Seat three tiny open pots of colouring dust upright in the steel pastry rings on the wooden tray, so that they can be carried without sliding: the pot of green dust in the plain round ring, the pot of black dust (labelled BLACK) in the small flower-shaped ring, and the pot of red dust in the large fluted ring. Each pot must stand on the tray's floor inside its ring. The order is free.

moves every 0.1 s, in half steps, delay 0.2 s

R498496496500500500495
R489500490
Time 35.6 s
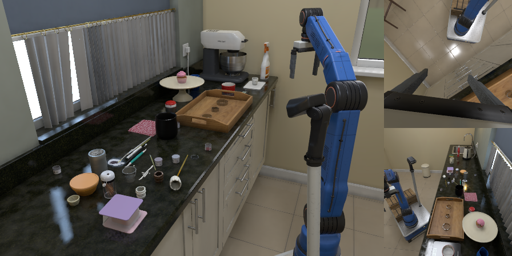C525 R640609640500600501407500464128

R475506481500500500486
R458510467
R441512455500500500474
R429516445
R422520440501500502489
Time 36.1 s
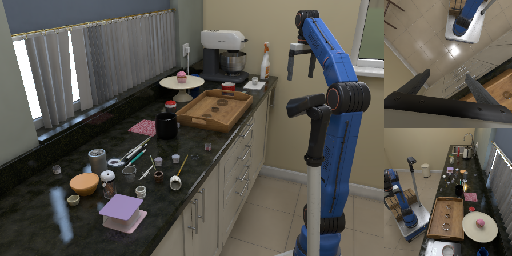C525 R630613633501600500407501464102

R417522438
R417522438501500502489
R417522438
R417522438498500501491
R417522438
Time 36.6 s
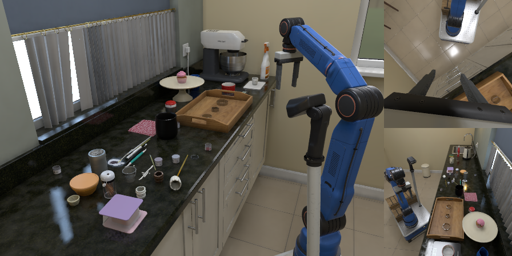C525 R610619618501600501407501464080

R415524439499500503493
R416524436
R417522438499500503494
R417522438
R415522439497500504496
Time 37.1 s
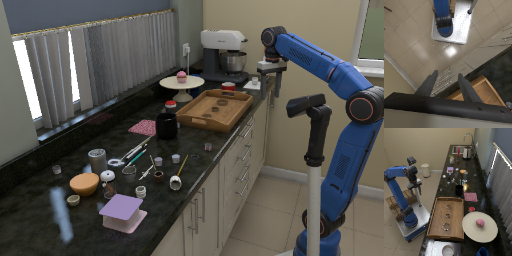C525 R585627600501600501407502464058

R415524439
R415524439
R415522439
R415522439
R415524439
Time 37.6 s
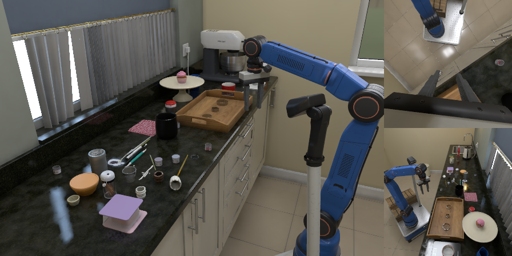C525 R564633586501600501407501464054

R415524439
R417524438498500501500
R415524439
R415522439
R415522439
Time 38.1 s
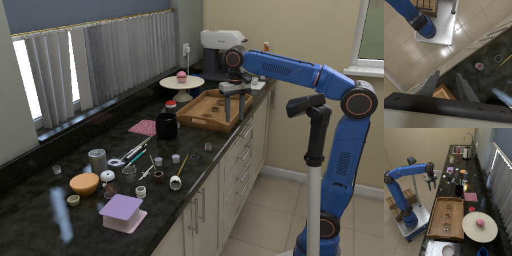C525 R541640569501600501407501464054

R421522442
R431520449
R446514462
R460508473
R479504484
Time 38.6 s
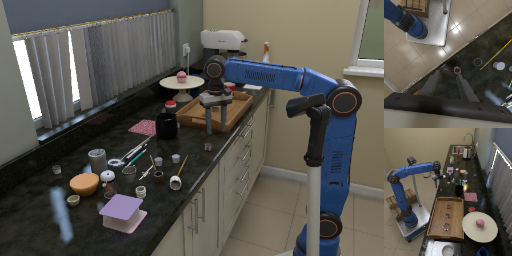C525 R520647555501600500407501464054

R492500493
hold
hold
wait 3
R503494496
hold
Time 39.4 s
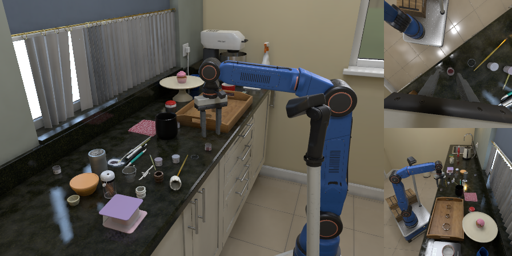C525 R518647554500600500407500464054

hold
R500500500
R496512500
R490528498
R486542498
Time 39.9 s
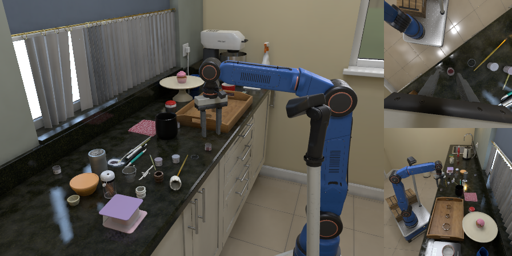C525 R518648554500600500407500464054

R487550500
R491544500
R497530499
R501512497
hold
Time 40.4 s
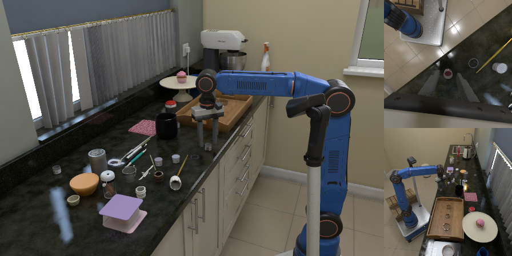C525 R515660554500600500407500464054

hold
hold
R504494498
R503490496500500500469
hold
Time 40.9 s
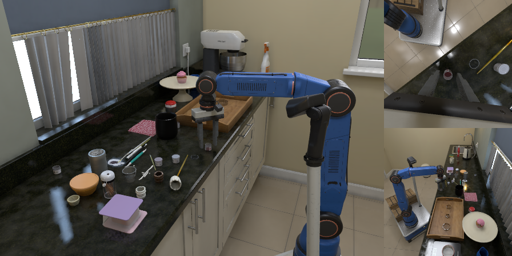C525 R515661554500600500407500464054

hold
hold
hold
hold
hold
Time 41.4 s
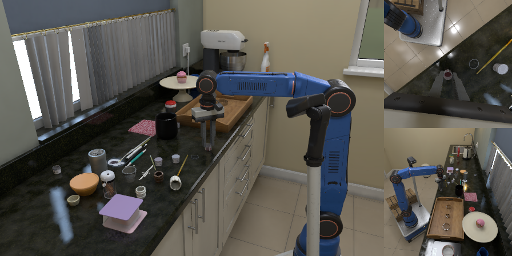C525 R515660554500600500407500464027

R502496499500500500496
hold
hold
hold
R502478499
R502456504503500501500
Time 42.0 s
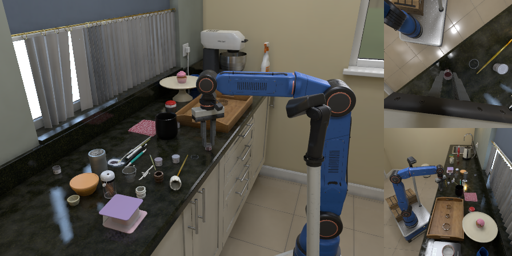C525 R516660554500600500407500464027

R506440522
R509436547500502500500
R515448577500506500500
R518464598500508500500
R520472606502508499500
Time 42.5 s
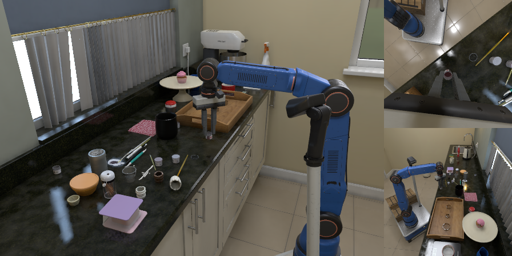C525 R517647564500600500406499466027

R520474606502508499500
R520476606502508499500
R521476608502508499500
R521478608504508498500
R521482608504508498500
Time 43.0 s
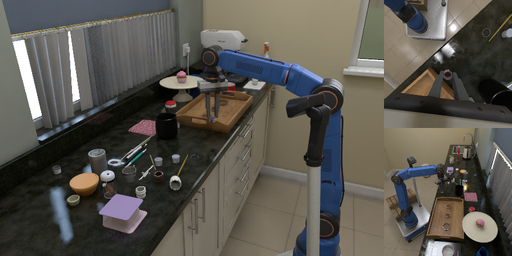C525 R523640593499600499404499473027

R522486609502508499500
R520490610502508499500
R520494610502508499500
R519500609504508498500
R519504609502508499500
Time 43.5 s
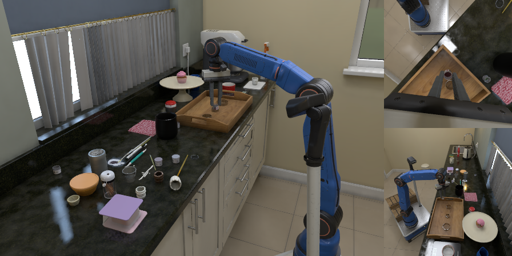C525 R528637623500600499402499480027

R519506609503508501500
R522510609503508501500
R521514608502508499500
R519518609502508499500
R518520607502508499500
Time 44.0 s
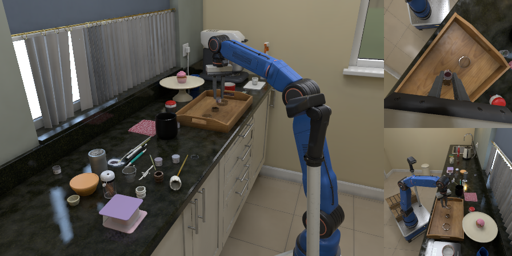C525 R534640653499600499401499488027

R520518606502508499500
R519520604502508499500
R517518596502508499500
R515516582502506499500
R512510561502504499500
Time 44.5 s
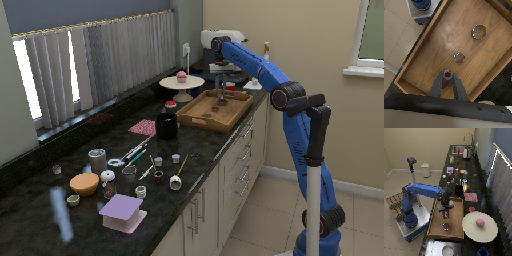C525 R539646682500600499400500495027

R508504540
R504500518503502501500
R500498504
hold
hold
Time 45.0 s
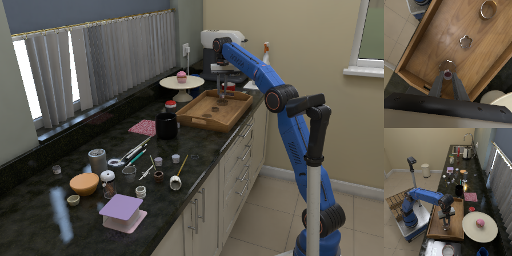C525 R541648692500600500400500498027

hold
hold
R498496496
hold
hold
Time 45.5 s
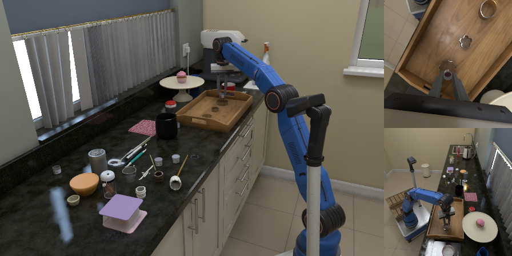C525 R541648692500600500400500498027

hold
R505508491
R506522486
R506528488
R504528494
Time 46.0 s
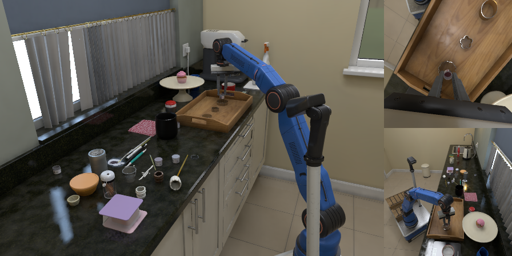C525 R542652690500600500400500498027

R503524496
R501518497
R501508497
R501500497
hold
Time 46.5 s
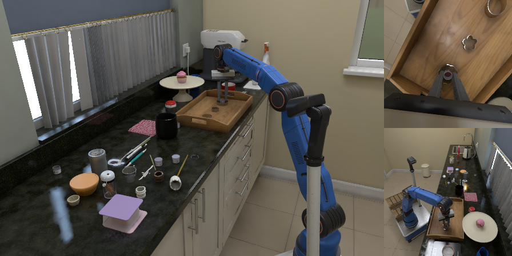C525 R542658690500600500400500498027

R499496498
R499496498500500500515
hold
R501492497499500498500
R501476497
R497462495
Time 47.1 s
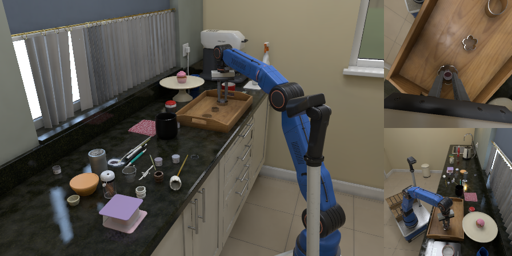C525 R542657690500600500400500498042

R482454476500504500500
R464458453500508500504
R448468434500510500500
R439478423500512500500
R435484416500514500500
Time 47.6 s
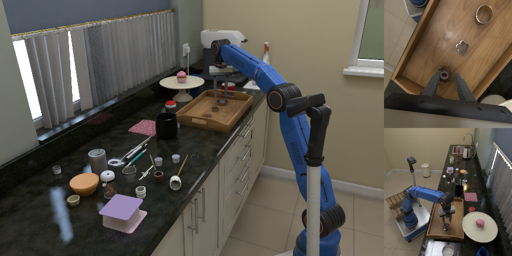C525 R535648681500600500400500503046

R435484416498514501504
R435486416498512501500
R436488418500512500500
R435486416500514500500
R435488416499514503500
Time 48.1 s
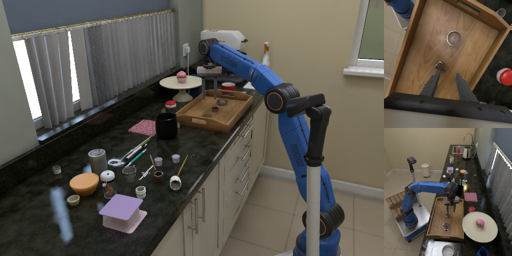C525 R518645661501600500401501514050

R435490416499512503500
R436492418498512501503
R434496419498514501500
R435496416498514501500
R435494416500512500500
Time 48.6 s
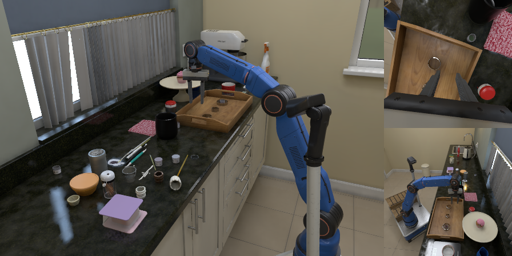C525 R500644639501600500404501527050

R437498419500512500500
R443506428498512501500
R453512438498510501500
R467512454499506503500
R481508469499504503500
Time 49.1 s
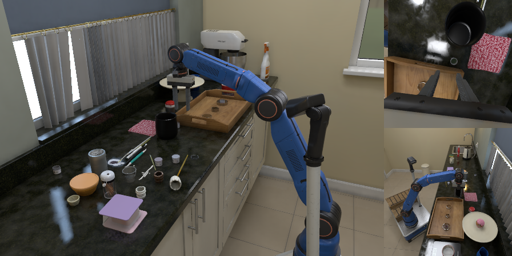C525 R483645618501600500407501538053

R493504486
R497498495
hold
hold
hold
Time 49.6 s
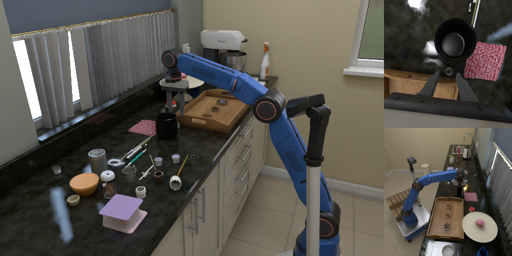C525 R478647612500600500408500540053

hold
R504496500
R507496501
hold
hold
R502496499
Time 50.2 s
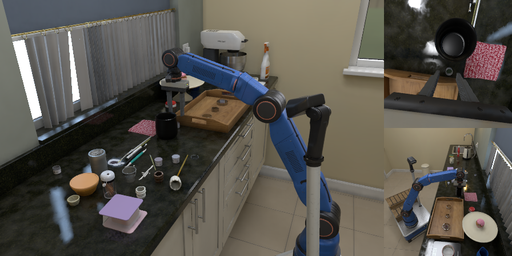C525 R479647612500600499408500540053

hold
R502500499
R501512502
R497528504
R497542504
R499544503
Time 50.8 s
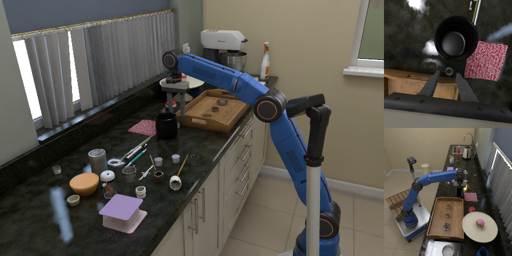C525 R478651613500600499408500540053

R501534502
R501522502
R502508499
hold
hold
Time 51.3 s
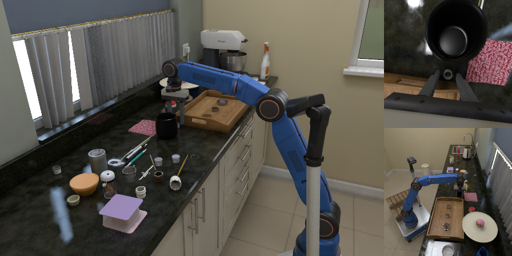C525 R478660614500600499408500540053

R502496499500500500470
hold
hold
hold
hold
hold
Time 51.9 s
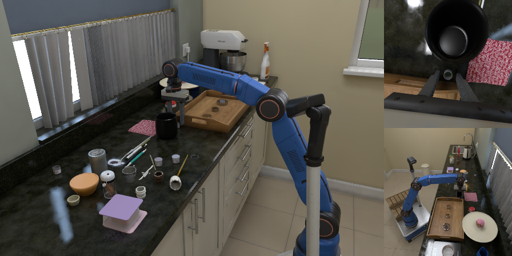C525 R478660614500600499408500540041

hold
hold
hold
hold
hold
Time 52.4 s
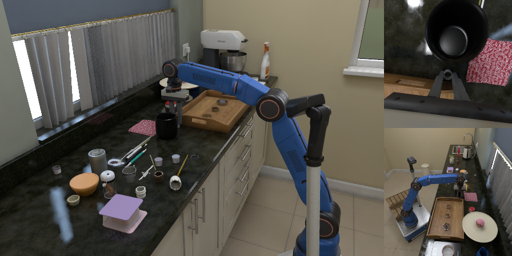C525 R478660614500600499408500540027

R501496497
hold
hold
R502476499
R502454499502502499500
R502430499
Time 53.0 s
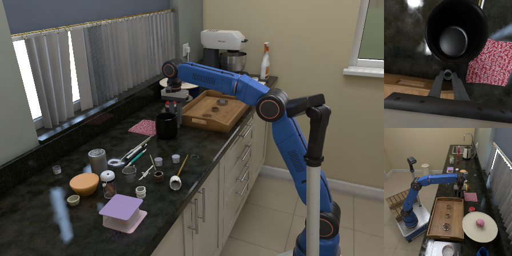C525 R478658614500600499408500540027

R503414501
R517408507500508500500
R536414514500518500500
R552440524500528500500
R564470531500534500500
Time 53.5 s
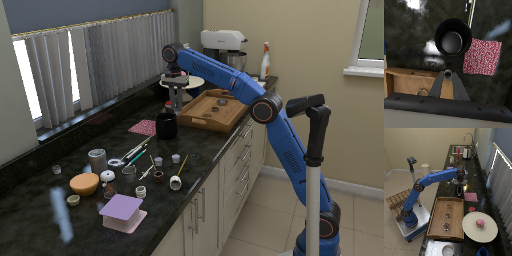C525 R481638615500600500412500547027

R569490533500536500500
R568498531500536500500
R566504530502536499500
R564508531502536499500
R563512530502536499500
